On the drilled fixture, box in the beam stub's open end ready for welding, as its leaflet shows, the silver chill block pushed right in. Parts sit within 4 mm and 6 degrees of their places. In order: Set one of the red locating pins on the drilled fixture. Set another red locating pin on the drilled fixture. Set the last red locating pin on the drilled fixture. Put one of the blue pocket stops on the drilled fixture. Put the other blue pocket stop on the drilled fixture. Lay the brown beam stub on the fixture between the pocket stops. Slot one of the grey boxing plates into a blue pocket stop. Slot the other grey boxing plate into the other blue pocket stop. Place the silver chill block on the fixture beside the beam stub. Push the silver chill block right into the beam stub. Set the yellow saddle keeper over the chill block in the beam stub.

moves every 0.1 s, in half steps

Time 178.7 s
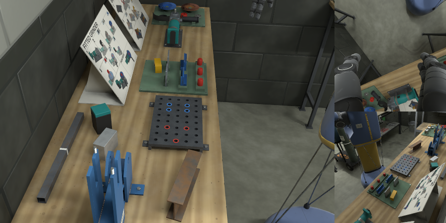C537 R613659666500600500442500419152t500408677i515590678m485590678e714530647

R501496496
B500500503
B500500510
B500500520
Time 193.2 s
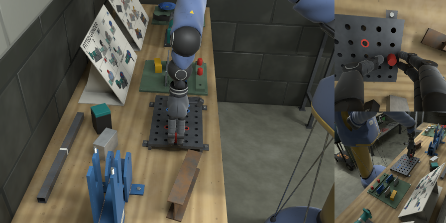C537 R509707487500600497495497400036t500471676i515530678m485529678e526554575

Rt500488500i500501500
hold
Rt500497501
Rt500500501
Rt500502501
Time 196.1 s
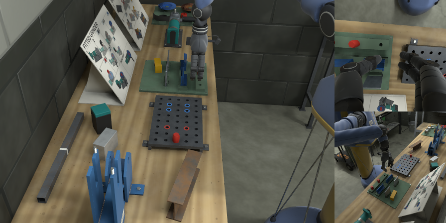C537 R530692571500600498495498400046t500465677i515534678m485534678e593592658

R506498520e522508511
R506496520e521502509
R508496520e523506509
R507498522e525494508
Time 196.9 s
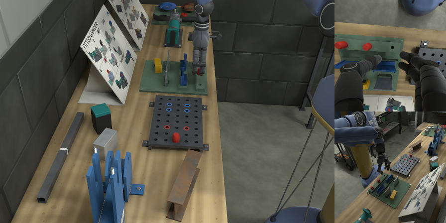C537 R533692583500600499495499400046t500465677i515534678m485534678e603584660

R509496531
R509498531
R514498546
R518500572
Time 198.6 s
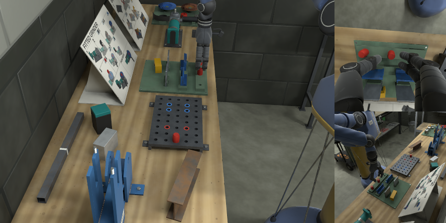C537 R538698603500600500494500400046t500465677i515534678m485534678e618563657

R501510496t500506500i500495500m500495500
R500522498
R502524498t500506500i500495500m500495500
R502524498t500506500i500495500m500495500
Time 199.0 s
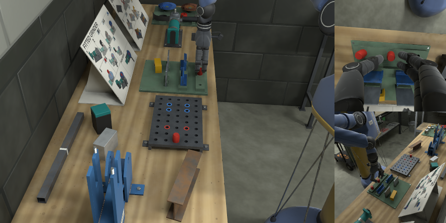C537 R538702603500600500494500400036t500471677i515529678m485529678e616566658

R502522498t500506500i500495500m500495500
R502520498t500506500i500495500m500495500
R502510498t500506500i500495500m500495500
Rt500506500i500495500m500495500
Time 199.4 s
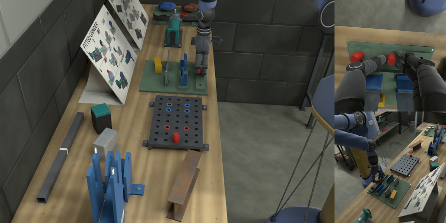C537 R538707603500600500494500400023t500478677i515524678m485523678e614569659

Rt500506500i500495500m500495500
Rt500500499i500495500m500495500
Rt500499499i500495500m500495500
Ri500500499m500495500
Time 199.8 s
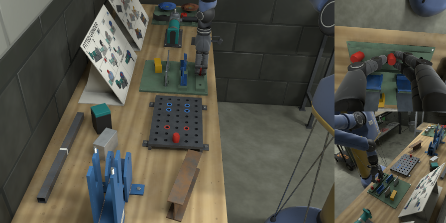C537 R538707603500600500494500400017t500479677i515519678m485518678e614569659

Rt500513496i500494498m500494498
Rt500523491i500487495m500488495
Rt500526489i500483494m500485493
Rt500519492i500486495m500487495
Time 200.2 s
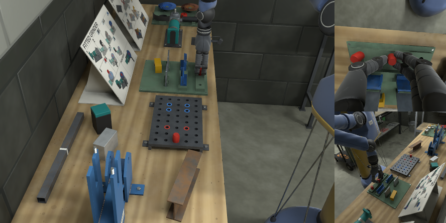C537 R538707603500600500494500400012t500483676i515518678m485517678e614569659

Rt500519492i500484494m500486494
hold
R503494497
R501478496t500522490i500483493m500484493
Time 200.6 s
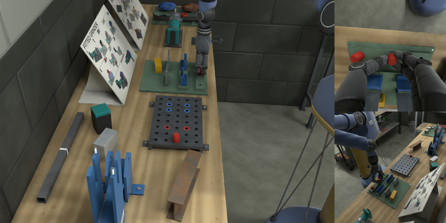C537 R538706603500600500494500400012t500483676i515518678m485517678e614569659

R499458494t500524488i500481492m500482492
R493444476t500525487i500480491
R488444454m500481491
R477458429t500525488
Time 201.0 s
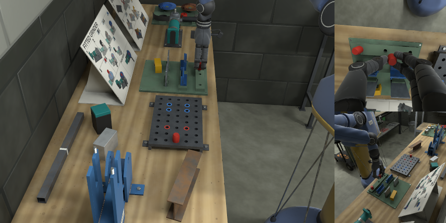C537 R535696596499600500495500400011t500483676i515518678m485517678e614567658

R473478414
R478490427
R486496454
R493496470e471544500
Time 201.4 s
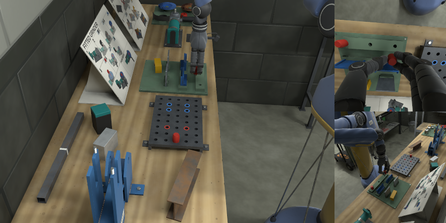C537 R531694583500600500494500400011t500484676i515518678m485517678e603584660

R496496472
R494496472e476528497
R492498473e479508495
R492498473e478482489
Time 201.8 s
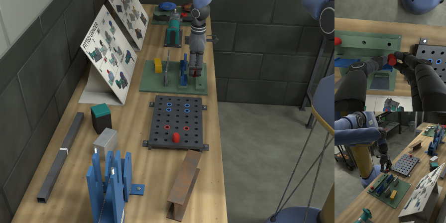C537 R529694578500600500495500400011t500484676i515518678m485517678e597588659

R494496474e475468482
R493494470e476454480
R488494462e469444472
R486494456
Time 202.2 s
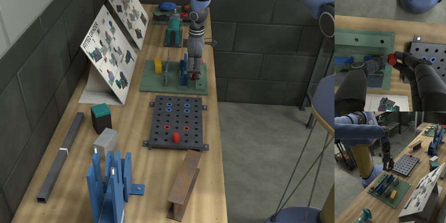C537 R526694571500600501495501400011t500484676i515518678m485517678e589575652

R486494454
R486494456
R483494447
R479494432
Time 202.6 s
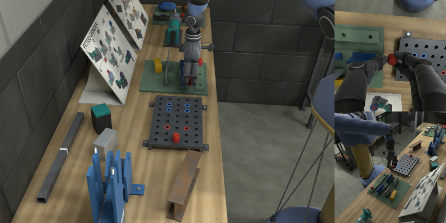C537 R522694560500600501495501400011t500484676i515518678m485517678e579564643

R475496420
R470496409
R467494400
R466494396
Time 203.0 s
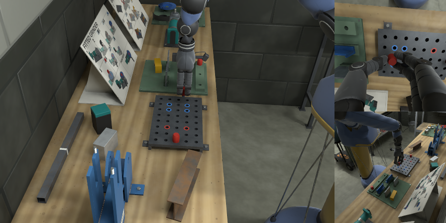C537 R515695540501600501495501400011t500484676i515518678m485517678e561552624

R466494396
R466494398
R464494395e439492416
R466500398
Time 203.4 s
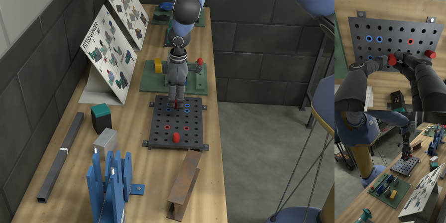C537 R508695518501600501495501400011t500484676i515518678m485517678e545546602

R470506409
R477514431
R487520456
R494520482
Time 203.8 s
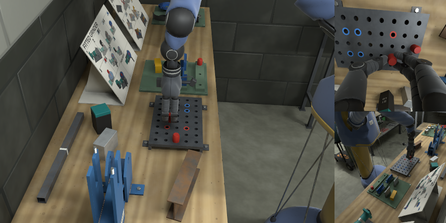C537 R503699504501600501495501400011t500484676i515518678m485517678e535547587

R499512496
R502504500t500524489i500479491
hold
R502496498500500502500
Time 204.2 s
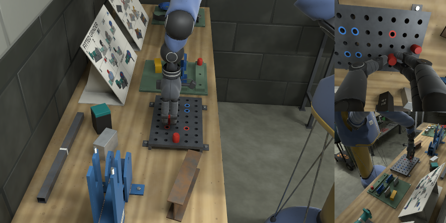C537 R503701504500600500495500400011t500483676i515518678m485516678e534548586

hold
hold
R502498500
hold
hold
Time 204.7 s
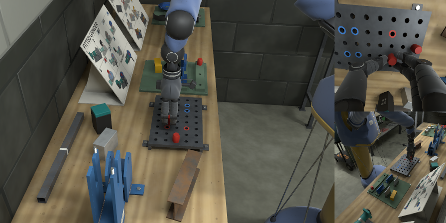C537 R503701505500600500495500400011t500483676i515518678m485516678e534548587

R502498500
hold
hold
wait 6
R500498500498500500500
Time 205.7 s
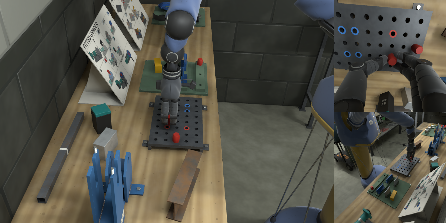C537 R503701505500600500495500400011t500483676i515518678m485516678e534549587

R496502501494500499500
R493506503494502499500
R493508503494502499500
R496506499
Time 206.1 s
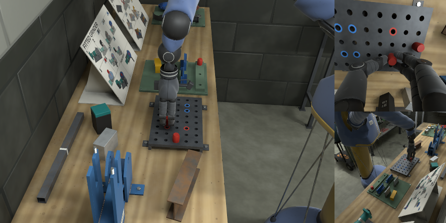C537 R501703505501600496494496400011t500483676i515518678m485516678e535551590

R500506498
R502508498
R502510498
R502510498
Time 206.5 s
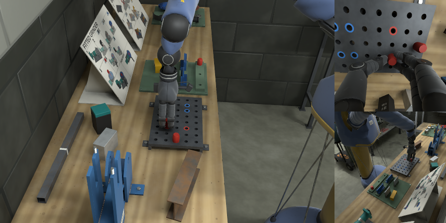C537 R501706505501600495494495400011t500483676i515518678m485516678e534553590

R502510498
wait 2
R502500500
hold
Rt500518493i500484494m500485494
R502500498t500506498i500494498m500495498
Rt500499500i500501500m500501500
Rt500498500i500502500m500502500
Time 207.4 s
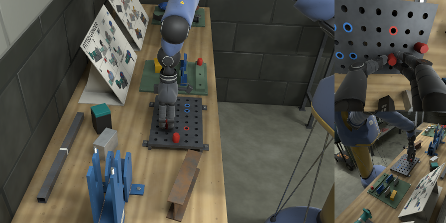C537 R501707505501600495494495400014t500482676i515519678m485517678e533554590

Rt500497500i500503500m500503500
Rt500496500i500504500m500504500
Rt500485500i500512500m500513500
Rt500480500i500514500m500515500
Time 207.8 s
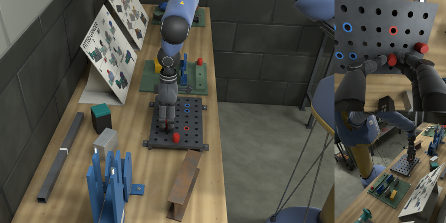C537 R501707505501600495494495400023t500478676i515525678m485523678e533554590

Rt500480500i500509500m500511500
Rt500485500
Rt500491500m500501500
Rt500495501
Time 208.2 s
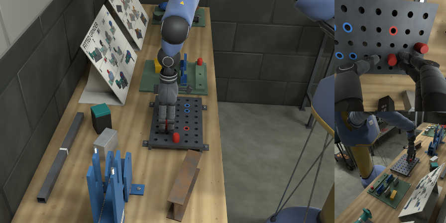C537 R501707505501600496494496400053t500458675i515534678m485534678e533554589

Rt500498501
Rt500501501
R502496500t500502501
R502476500t500503501
R503452503t500504501
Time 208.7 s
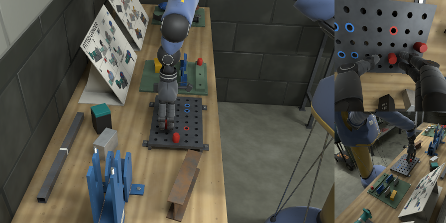C537 R501704505501600495494495400051t500460677i515534678m485534678e534553590

R511434523t500505500
R520430548e551478565
R526448576e559494585
R532472593e561508592
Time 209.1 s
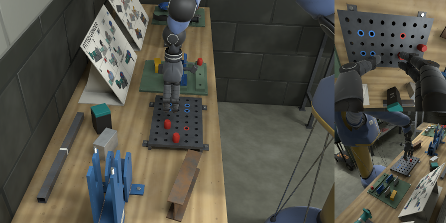C537 R505692518500600495494495400047t500464677i515534678m485534678e545548603

R532490602502500498500t500501500e561520592
R534496604e563528590
R534500604504500501500e569534592
R536498605e572542588
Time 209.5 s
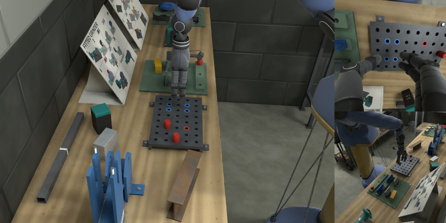C537 R512692540500600495495495400046t500465677i515534678m485534678e560553624

R536498605504500499500e576548589
R534498602504500499500
R530500593
R526498582
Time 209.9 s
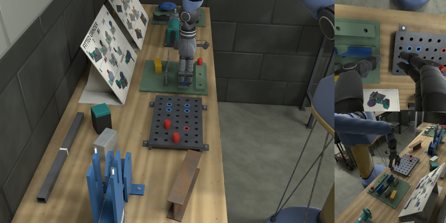C537 R519691561500600496495496400046t500465677i515534678m485534678e579565643

R523498569
R519500552
R514500538
R511498531506500499500
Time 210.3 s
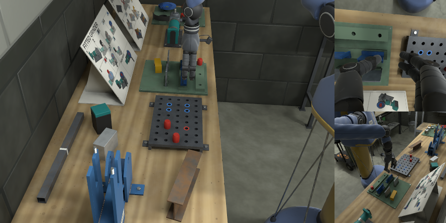C537 R522692572500600496495496400046t500465677i515534678m485534678e590576653

R511496531e523550526
R511496531
R511500531e527554525
R512498529e527522516
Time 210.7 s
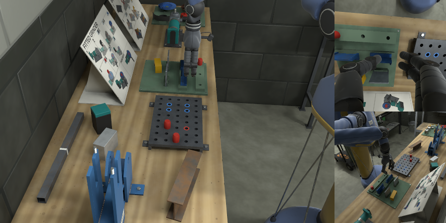C537 R524692578500600497494497400046t500465677i515534678m485534678e595587658

R512498527e528494511
R512498527e526476504
R512498529e528462502
R511496531e531450499
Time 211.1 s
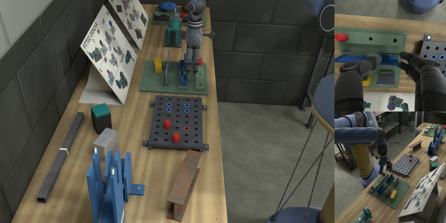C537 R526692585500600498494498400046t500465677i515534678m485534678e601582659

R511496531e528444494
R513496534e532438493
R519496553502500500500e546432494
R525496578
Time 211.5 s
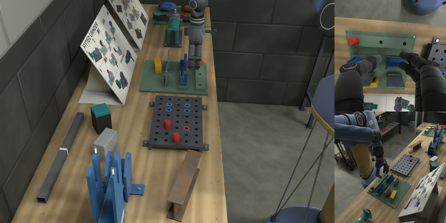C537 R530692596501600499494499400046t500465677i515534678m485534678e609569657

R532494595
R534496604
R533498598502500500500
R529502589
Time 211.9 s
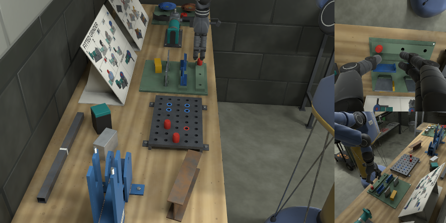C537 R536692617500600499494499400046t500465677i515534678m485534678e623555655

R521506568
R516510547
R509512523
R505510505
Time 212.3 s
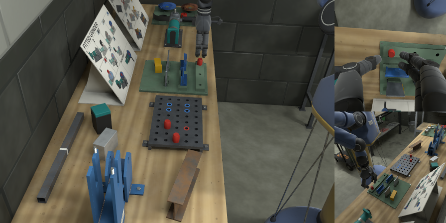C537 R539695626500600499494499400046t500465677i515534678m485534678e628552654

R502508498
R502508498
R502508498
R502508498502500502500
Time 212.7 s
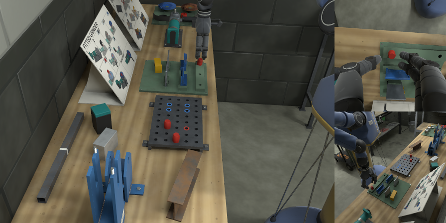C537 R539697626500600500494500400046t500465677i515534678m485534678e627553655

hold
hold
R501496496500500500500
hold
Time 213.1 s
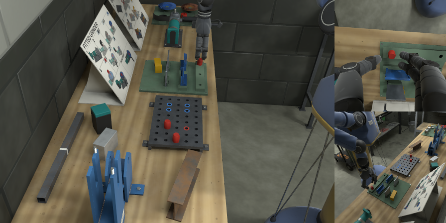C537 R539698626500600500494500400046t500465677i515534678m485534678e627554655

R502498498
hold
R502500498t500505500i500495500m500496500
R501512496
R501524494t500505500i500495500m500496500
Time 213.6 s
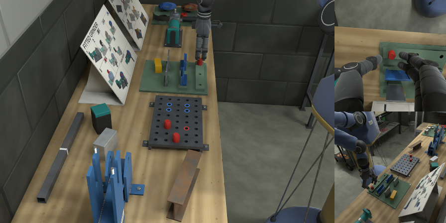C537 R539699625500600500494500400040t500468677i515530678m485531678e626555655

R501528496t500505500i500495500m500496500
R502526498500498500500t500505500i500495500m500496500
R504522499t500505500i500495500m500496500
R504518499500500500500t500505500i500495500m500496500
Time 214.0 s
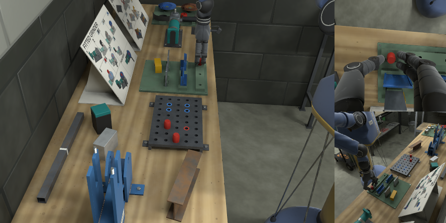C537 R539706625500600500495500400029t500474677i515525678m485527678e624558657

R502508498t500505500i500495500m500496500
Rt500505500i500495500m500496500
Rt500505500i500495500m500496500
Rt500505500i500495500m500496500
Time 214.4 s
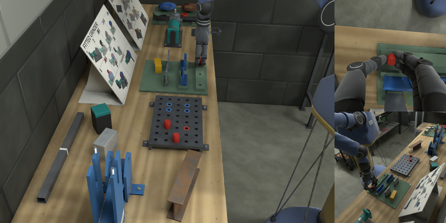C537 R539707625500600500495500400019t500479677i515520678m485522678e623559657

Rt500499500i500499500m500496500
Rm500496501
Rt500499499m500496500
Rm500495500
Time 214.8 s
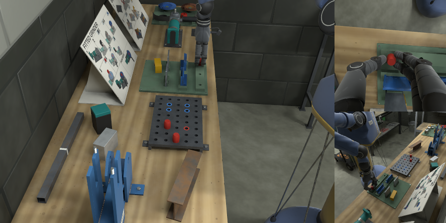C537 R539707625500600500495500400018t500478677i515519678m485518678e623559657

Rt500503499i500498499m500498499
Rt500512496i500491497m500492497
Rt500517493i500488495m500489495
Rt500519493i500486495m500487495
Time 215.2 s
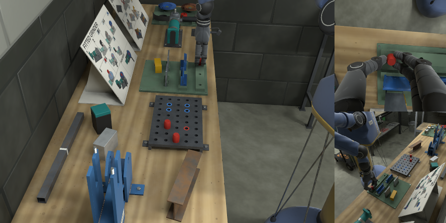C537 R539707625500600500495500400014t500480676i515517678m485516678e623559657

Rt500518493m500487495
Rt500517493i500486495
R501494496
hold
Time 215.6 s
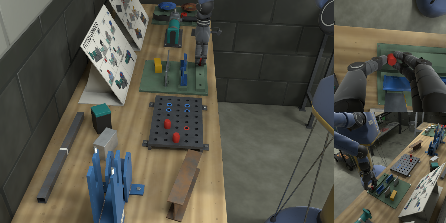C537 R539707625500600500495500400012t500482676i515517678m485516678e623559657

Ri500485494m500486494
Rt500520491i500483493m500484493
Rt500522489i500481492m500482492
Rt500524488i500480491m500481492
R502482498
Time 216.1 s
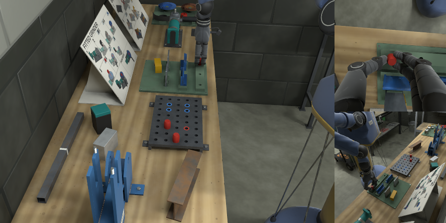C537 R539707625500600500495500400012t500482676i515517678m485516677e623559657

R501464496
R500448484t500523489i500480492m500482492
R498444463t500520491i500482493m500484494
R492452435t500516493i500485494m500487495
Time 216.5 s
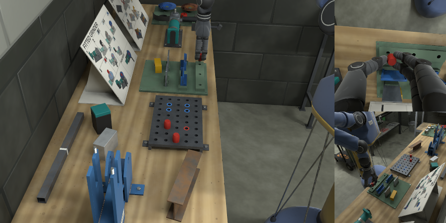C537 R538698621500600500495500400012t500482676i515517678m485516677e625555655

R489468411t500519491i500483493m500485494
R489486397t500522490i500481492m500482493
R488494393t500524489i500479491m500481492
R487496394
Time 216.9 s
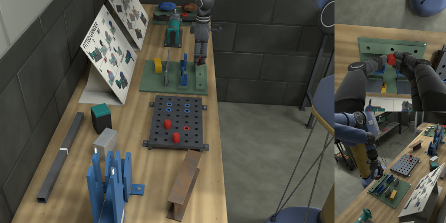C537 R535694601500600500495500400012t500482676i515517678m485516677e616563657

R488498399t500523489
R492498416e439574505
R496498444
R498496463
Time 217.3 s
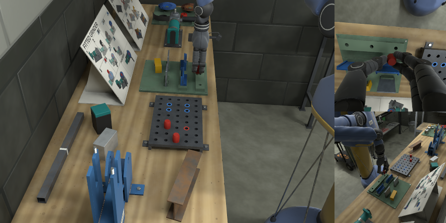C537 R533694584500600500495500400012t500482676i515517678m485516677e604578659

R498496471
R497496469e477548503
R497496469e475562502
R498498471e478538499
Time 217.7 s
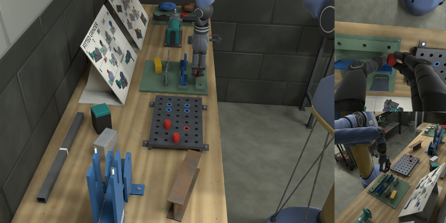C537 R532694578500600500495500400012t500482676i515517678m485516677e598588659

R498498471e477496491
R497496467e472456479
R496494462e472448477
R496494462
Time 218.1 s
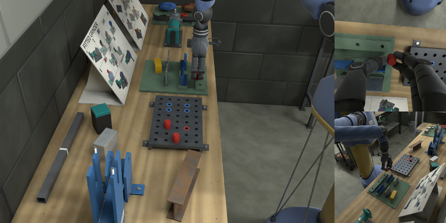C537 R531694571500600501495501400012t500482676i515517678m485515677e591579654

R496494462
R496496462
R493496457498502502500
R493494443
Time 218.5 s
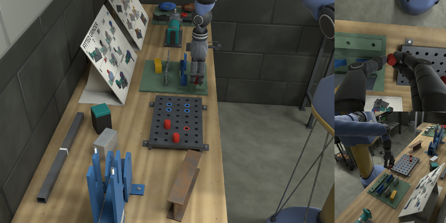C537 R530694563500600501495501400012t500482676i515517678m485515677e583569647

R492494428
R491494416
R489494403
R489496395
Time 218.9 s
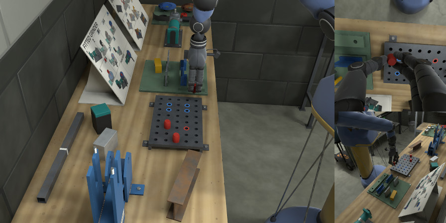C537 R527694545500600501494501400012t500482676i515517678m485515677e567555630

R488496393
R487494394e430474410
R487494394e434482411
R487498396e438486410
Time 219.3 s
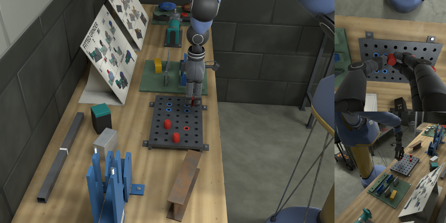C537 R524694525501600501495501400012t500482676i515517678m485515677e549547608

R488502401e444492413
R492510418
R494520443
R497522469
